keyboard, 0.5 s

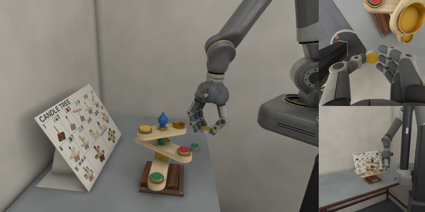R 186 352 750, -4 100 3, -77 -5 64, 33, tips 0 -28 176, 30 26 177, 0 29 179, -30 25 178. Base. Camera 544, 1 34 94, 100 -3 0

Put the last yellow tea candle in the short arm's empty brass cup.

> a63 r66 s12 e16 x15 thumb 0 -6 2 index 0 2 1 middle 0 3 1 ring 0 2 0
